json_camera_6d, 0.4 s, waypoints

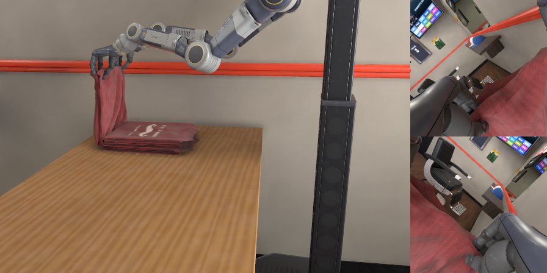R -373 -296 1779, -35 90 26, -93 -34 -11, 3, tips 21 31 124, 22 51 126, 3 48 126, -13 47 122, -27 49 110. L -405 -241 1590, -34 87 37, 89 43 -18, 3, tips 13 -29 124, 21 -48 125, 4 -47 125, -13 -47 122, -28 -49 109. Base. Camera 1309, 0 -96 -28
{"right": {"position": [-0.373, -0.296, 1.779], "rotation": [0.012, 0.283, -0.959, -0.935, -0.337, -0.112], "gripper": 0.003, "thumb": [0.021, 0.031, 0.124], "index": [0.022, 0.051, 0.126], "middle": [0.003, 0.048, 0.126], "ring": [-0.013, 0.047, 0.122], "little": [-0.027, 0.049, 0.110]}, "left": {"position": [-0.405, -0.241, 1.590], "rotation": [0.315, -0.260, 0.913, 0.885, 0.427, -0.184], "gripper": 0.003, "thumb": [0.013, -0.029, 0.124], "index": [0.021, -0.048, 0.125], "middle": [0.004, -0.047, 0.125], "ring": [-0.013, -0.047, 0.122], "little": [-0.028, -0.049, 0.109]}, "base": [0.000, 0.000, 0.000]}

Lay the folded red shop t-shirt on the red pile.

{"right": {"position": [-0.250, -0.215, 1.784], "rotation": [0.014, 0.269, -0.963, -0.961, -0.263, -0.087], "gripper": 0.000, "thumb": [0.019, 0.067, 0.107], "index": [0.019, 0.028, 0.115], "middle": [0.005, 0.037, 0.119], "ring": [-0.013, 0.047, 0.122], "little": [-0.027, 0.049, 0.110]}, "left": {"position": [-0.282, -0.161, 1.596], "rotation": [0.313, -0.271, 0.910, 0.912, 0.353, -0.208], "gripper": 0.000, "thumb": [0.020, -0.065, 0.108], "index": [0.019, -0.028, 0.115], "middle": [0.005, -0.037, 0.120], "ring": [-0.013, -0.047, 0.122], "little": [-0.028, -0.049, 0.109]}, "base": [0.000, 0.000, 0.000]}
